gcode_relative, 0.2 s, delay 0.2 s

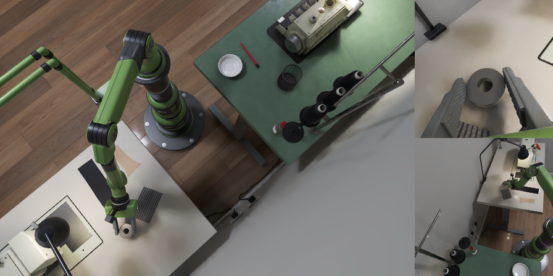R 416 -483 36, 64 -53 -55, -64 -77 0, 55. Camera 499 -141 1201, -13 12 -98, 66 75 0

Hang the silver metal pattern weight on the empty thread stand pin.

G91 G1 X4.4 Y23.4 Z38.5 A0.0 B0.0 C0.2 S45.5
